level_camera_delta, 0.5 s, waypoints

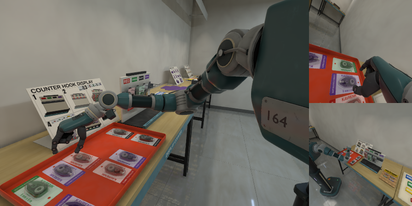R -298 312 460, -26 95 -17, -78 -31 -54, 33, tips 15 14 124, 15 80 126, 6 44 74, -10 40 66, -22 39 59. Base. Camera 400, 1 28 96, 100 -2 0

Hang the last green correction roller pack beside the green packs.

R452520410539446491499t500500500i500500500m500500499r500500500l500500500
